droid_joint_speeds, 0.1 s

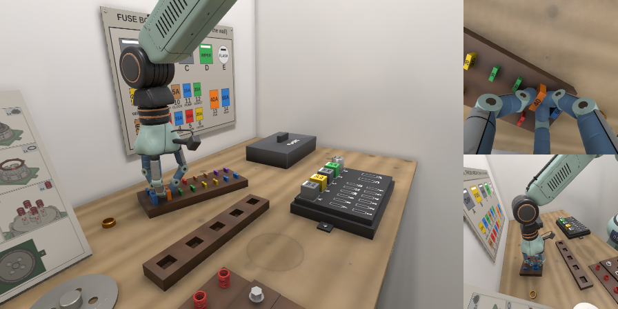R joints 6 46 70 1 56 -66, 603 -64 42, 0 0 -100, 51 86 0, 3, tips 0 -13 146, 5 5 144, -5 5 144. Torso joints 273. Base. Camera 241 308 282, 44 -84 -31, -89 -45 -4

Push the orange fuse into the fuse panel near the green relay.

[0.00, -0.13, 0.00, 0.00, 0.13, 0.00, 0.85, 0.000, 0.000, 0.000, 0.000, 0.000, 0.000, 0.000, 0.000, 0.000, 0.000, 0.000, 0.000, 0.00]
